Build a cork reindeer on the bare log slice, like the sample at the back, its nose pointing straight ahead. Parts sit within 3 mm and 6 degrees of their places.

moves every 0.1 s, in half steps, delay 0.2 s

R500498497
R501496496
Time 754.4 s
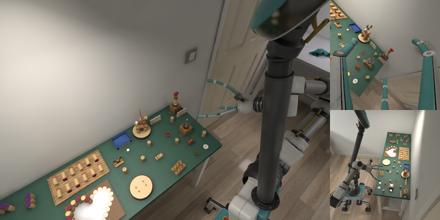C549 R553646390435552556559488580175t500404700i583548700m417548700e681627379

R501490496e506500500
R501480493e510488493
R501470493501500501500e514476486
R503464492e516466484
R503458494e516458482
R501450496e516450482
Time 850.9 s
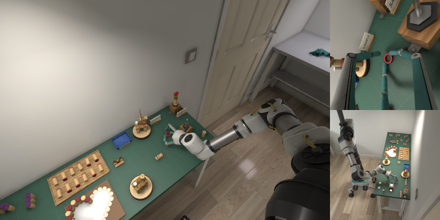C549 R505728402461566564535575444030t500481698i520509698m479510699e608631359

R497438492500496500500t500495502
R493414482500494500500i501504501m502503501
R487402465500492500500i499503500
R480394449500492500500
R474398432500490500500i498501500
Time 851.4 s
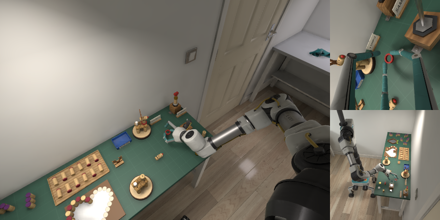C549 R503716400459566563537575445036t500477699i522513700m479513700e612624361

R467404419500488500500i498499500m503499499
R464418408500486500500
R460430401500486500500
R457444393500486500500i497498499e475508506
R456456388501486501500e465518504
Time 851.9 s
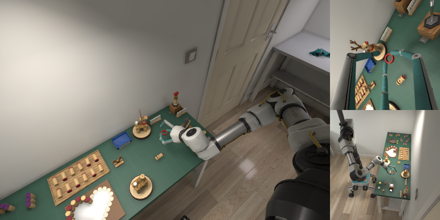C549 R495695380453567558542575448035t500477699i522513700m479512700e612621362

R453468383501484501500i496498499m503499499
R453478383500484500500
R452488381500486500500
R452494381500486500500i496499499m503499499
R452496381500488500500
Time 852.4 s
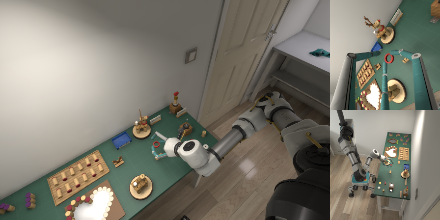C549 R485690356447566553547575454035t500477699i521512700m479512700e601628362

R453498380500488500500
R456500386500490500500i495499499
R459502394500492500500
R467512417500494500500e443536475
R479528445
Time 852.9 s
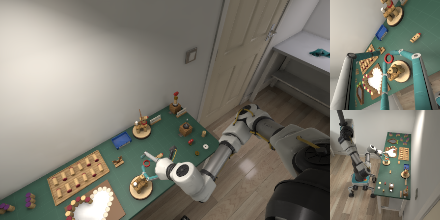C549 R475690334443566549551575457034t500477699i521512700m479512699e584641357

R490536473
R497534489500498500500
R501522496m504499499
hold
Ri495499499m505499500
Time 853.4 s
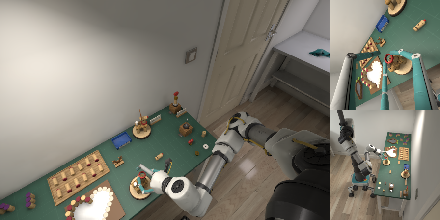C549 R473696327442566548552575458034t500477699i521512700m479512699e579645353

hold
hold
Rm505500499
hold
hold
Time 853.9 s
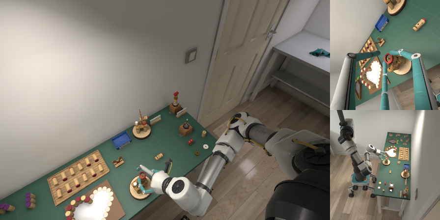C549 R473697327442566547552575458034t500477699i521512700m479512700e580645354

R499500496
R499502496m505500498
R499508496
R500512497m506499498
R500518497
R500522497
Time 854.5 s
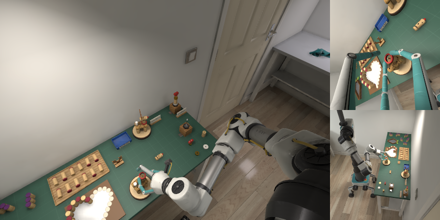C549 R472698326442566547552575458034t500477699i521512700m479512699e580645353

R500526497
R500528497i494500499
R500526497
R500520497
R500512497
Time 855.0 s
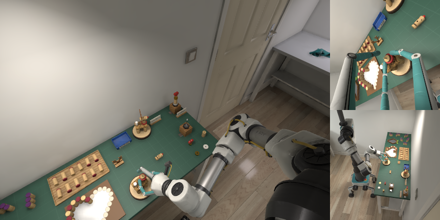C549 R473703327442566547552575458034t500477699i521512700m479512699e580647352

hold
hold
Ri494499498
hold
hold
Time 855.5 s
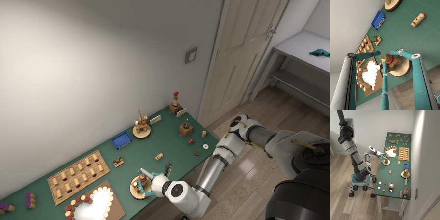C549 R473706327442566547552575458034t500477699i521512700m479512699e580647352

Ri494499499m507499499
Rt500494500i500502499m501502499
Rt500492500i503504499m498504499
Rt500493500i504504499m497504499
Ri504503500m496503500
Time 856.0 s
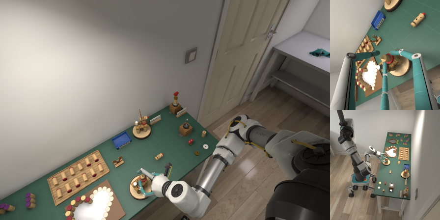C549 R473706327442566547552575458040t500472699i522514699m479514699e580647352

Ri504501501m496501501
Ri503500501m496500501
R500486497
R500464497m497500500
R500434497m499500500
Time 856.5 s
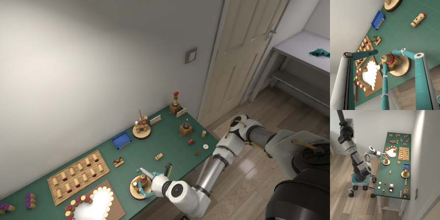C549 R473705327442566547552575458049t500469699i527516699m473516699e581647352

R500410497
R509414520500502500500
R526446557500506500500
R541484589501510499500e569446538
R548508605500514500500
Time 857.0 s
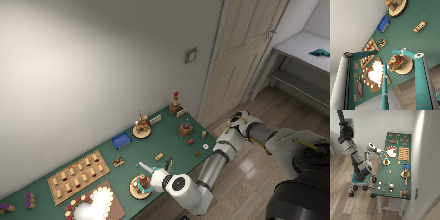C549 R474691330443567548551574457050t500469699i527516699m472516699e582642356

R550526606499516499500
R548540602499516499500
R544556595499516499500
R540570585499516499500
R531582571499516499500
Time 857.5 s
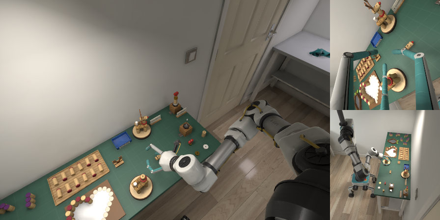C549 R485697353449568553547574451050t500469699i527516699m472516699e598633360

R524586552500514500500
R517582534500510500500
R510570518500508500500
R504550507
R500528500
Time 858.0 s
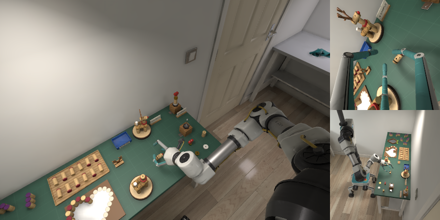C549 R491715365454568557542573447050t500469699i527516699m472516699e601636358

hold
R500500497
hold
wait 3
R501506499t500494500i505503500m495503500e497496503
R500516500501502499500t500489500i510505500m491506500
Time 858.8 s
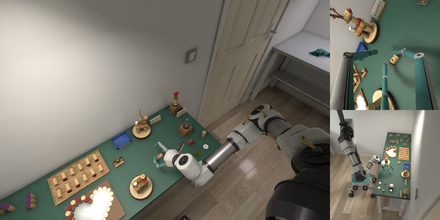C549 R491719365455568558542573446050t500469699i527516699m472516699e600637357

R499524499t500490500i509505500
R499528499
R500528497500500500500
R501526496
R500516497
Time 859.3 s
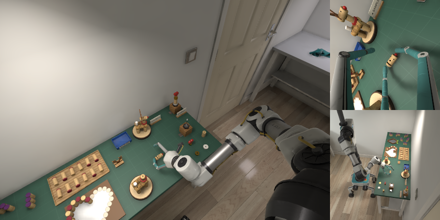C549 R491724366456568558542573446071t500458699i536521699m463521699e598639356

R500506497
hold
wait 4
Ri495497500m505497500
hold
Rm505497500
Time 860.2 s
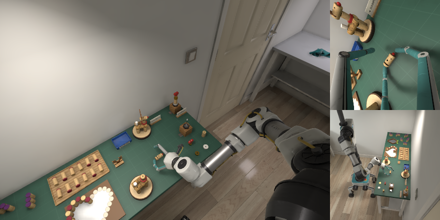C549 R491726365456568558542573446068t500458699i534520699m466520699e598640356

Ri496498500m504497500
hold
Ri495498500m504498500
Ri495498500m506498500
Ri495498500m506499500
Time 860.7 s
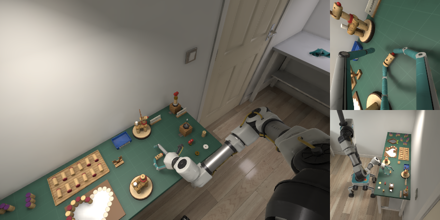C549 R491726365456568558542573446062t500458699i531517700m469517700e598640356

Ri494498499m508500499
Ri492498499
Ri492499499m508501499
hold
R500498497
hold
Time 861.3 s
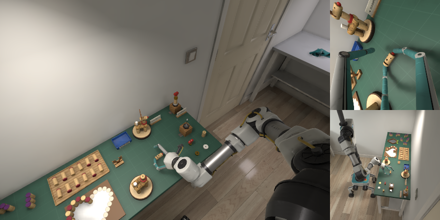C549 R491726365456568558542573446062t500458699i531517700m470518700e598640356

R500488497
R499468496
R497442492500498500500
R493418484
R487402470500496500500
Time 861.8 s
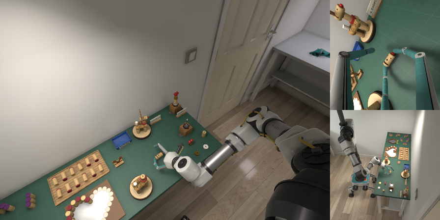C549 R491722365455568558542573446062t500458699i531517700m470519700e599638356

R480392455500496500500
R472396438501494499500e476488513
R465404422501494499500e458502509
R459416411500494500500e442514502
R456430402500494500500
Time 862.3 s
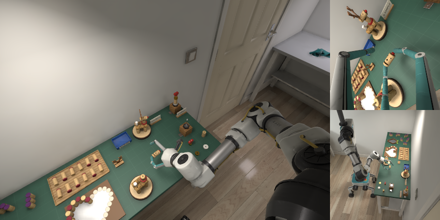C549 R486701355453568556544573448062t500458699i531517700m470519700e596635359

R453444400
R456458400501496499500
R459472408
R466484421500498500500
R476496442
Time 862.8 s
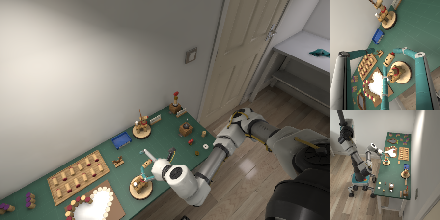C549 R475689333452569554546573449062t500458699i531517700m470519700e578643355

R486508466
R494512486
hold
hold
hold
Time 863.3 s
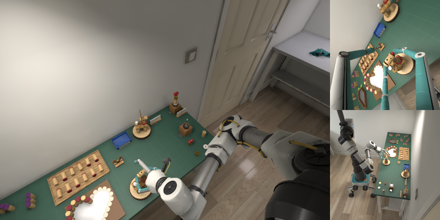C549 R473690328451569554546573449062t500458699i531517700m470519700e572647351

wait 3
R500498497
hold
hold
R500502497500500503500
R501506496500504506500
R504510496499504507500
R503512494500504506500
R501512496
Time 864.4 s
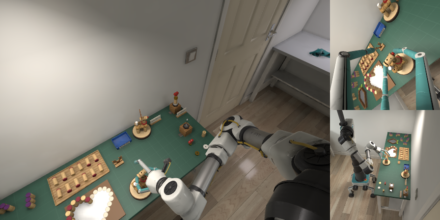C549 R473691328451568555544574449062t500458699i531517700m470519700e573648351

R500512497
hold
hold
hold
hold
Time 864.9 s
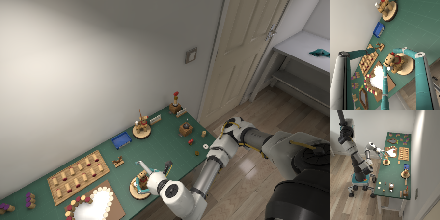C549 R473694328450567555542574448062t500458699i531517700m470519700e574649350

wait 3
R500500497
R499504496
R499508496
R499510496499500499500
R500510497
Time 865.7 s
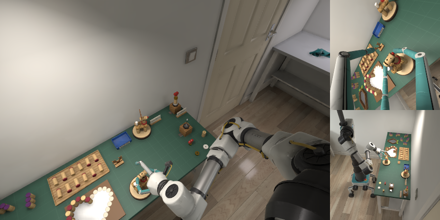C549 R473695328450567555542574448062t500458699i531517700m470519700e574649350

hold
R500502497
hold
hold
Ri496500500m504500500
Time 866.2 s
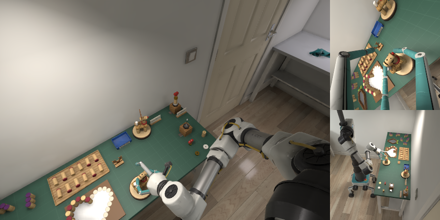C549 R473696328450567555543574448062t500458699i531517700m470519700e574649350

Ri500501500m500500501
Rt500499500i501501500m499501500
Rt500498500i501501500m499501500
Rt500497500i502501500m498501499
Rt500496500i502501500m498502500
Rt500499500i503502500m497502500
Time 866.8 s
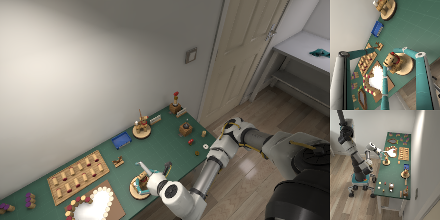C549 R473696328450568555543574448067t500455699i533518700m468520700e574649350

R500494497t500501500i504503499m495502499
R500476497t500503500
R497454500
R480444511496500496500i500501500
R459448527490502493500
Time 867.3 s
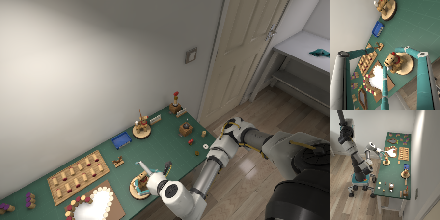C549 R473693328450568554543574448073t500457699i538521699m463522699e573649350

R438464543482502484500
R425478552476504479500
R421486554469504475500
R424490551467504473500
R428494550467504473500
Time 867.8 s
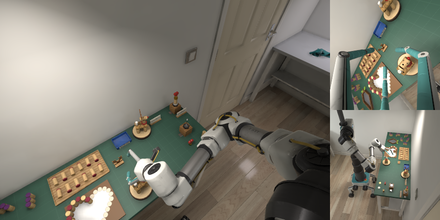C549 R461687336460579545549561437073t500457699i537521699m463522699e563642354

R431498547469502475500
R434504547469502475500
R435512545469502475500
R436524544467504473500
R438536543467504473500
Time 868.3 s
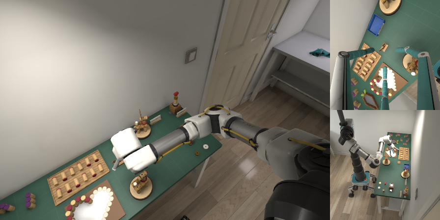C549 R446689347480595523557530424073t500457699i537521699m463522699e549634356

R443548540470504476500
R451558533473504479500
R466562523479502482500
R480556514484502487500
R492536506493500493500
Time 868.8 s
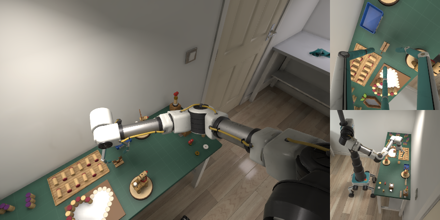C549 R437700353497600503558505419073t500457699i537521699m463522699e531629350

R499516501
hold
hold
hold
hold
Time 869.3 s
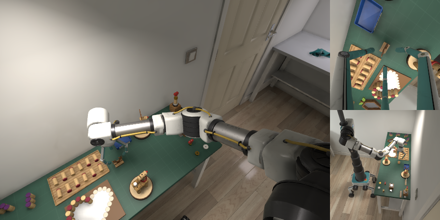C549 R436705354500600500559500419073t500457699i537521699m463522699e528629347

hold
R501520499t500505500i495497500m505497500
R500542500t500511500i490495500m509494500
R501560499500498500500t500512500i490494500m510494500
R500564497t500512500i490494500m510494500
R500566497t500512500i490494500m510494500
R500562497500500500500t500501500i499499500m501500500
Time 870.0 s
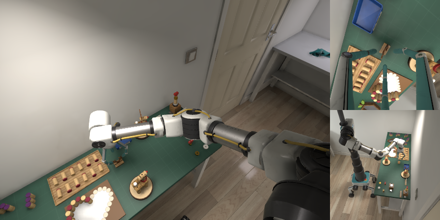C549 R436712354500600500559500419052t500468699i528516700m471516699e527632345

R500548497t500505499i493496499m507496499
R500532497t500502500i498499500m502499500
R500520497i496498500m504498500
R500514497t500500501
Rt500505499i493496498m507496498
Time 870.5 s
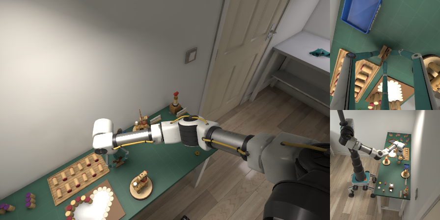C549 R436723354500600500559500419032t500478699i519511699m480511699e526634341

Rt500502500i499499500m501499500
Rt500503499i497498499m503498499
Rt500499500i503502501m498501501
hold
Rt500499501
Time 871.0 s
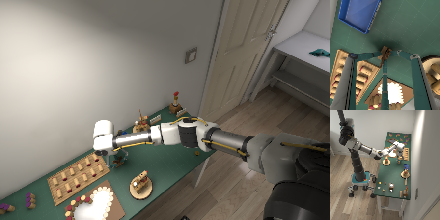C549 R436725354500600500559500419027t500480699i518510699m483510699e525635341

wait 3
Rt500502501i497499501m503499501
hold
Rt500502501
Rt500504500i498498501m502498501
Rt500504500i497498501m503498501
Rt500504500i497498500m503498500
